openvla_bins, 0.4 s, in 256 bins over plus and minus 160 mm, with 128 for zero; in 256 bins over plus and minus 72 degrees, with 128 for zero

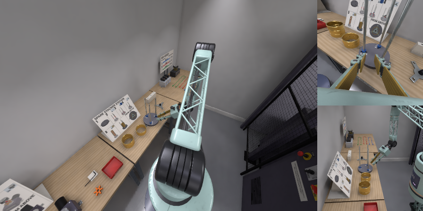R 7 130 1155, -81 36 46, 9 -70 71, 36. Camera 987, 0 -72 -70

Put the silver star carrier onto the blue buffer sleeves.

151 70 167 127 132 121 67
